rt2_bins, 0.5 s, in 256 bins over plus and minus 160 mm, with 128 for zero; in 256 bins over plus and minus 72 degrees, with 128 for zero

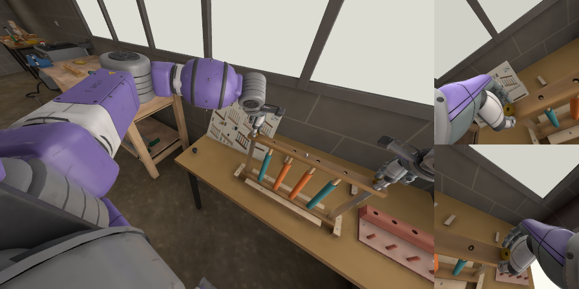R 533 -188 310, -1 -1 -100, 96 -29 0, 31, tips 15 24 124, 24 70 125, 7 70 125, -10 40 66. L 533 192 309, -1 0 -100, -99 -13 1, 31, tips 15 -24 124, 24 -70 126, 6 -70 126, -10 -40 66. Base. Head 37 44. Camera 86 49 666, 58 43 -70, 60 -80 0

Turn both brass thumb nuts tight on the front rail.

0 128 128 128 129 128 205 174 128 128 128 128 128 128 128 128 128 128 128 128 128 129 129 128 127 206 174 128 128 128 128 128 128 128 128 128 128 128 128 128 128 128 128 128
